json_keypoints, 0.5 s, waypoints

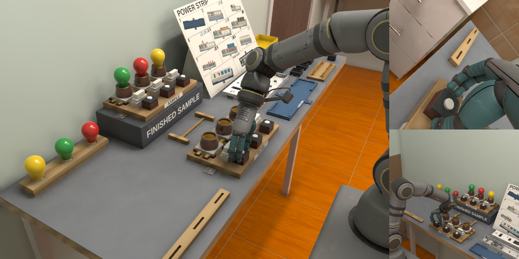R 401 7 46, 1 -1 -100, 0 100 -1, 42, tips 12 12 105, 20 67 105, 5 67 105. Base. Camera 119 680 578, 44 -71 -54, -85 -53 0
{"arm": {"points": [399.6, 7.9, 165.9, 400.9, -24.0, 46.1, 400.8, 38.0, 45.6], "thumb": [12.5, 12.0, 104.7], "index": [19.7, 66.7, 105.3], "middle": [5.2, 66.6, 105.3]}, "base": [0.0, 0.0, 0.000]}

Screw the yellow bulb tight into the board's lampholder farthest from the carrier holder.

{"arm": {"points": [443.0, 36.9, 202.3, 436.1, -0.7, 82.4, 451.2, 73.7, 82.3], "thumb": [12.5, 5.1, 104.7], "index": [19.7, 73.7, 105.3], "middle": [5.2, 73.6, 105.3]}, "base": [-0.4, -0.5, 0.000]}
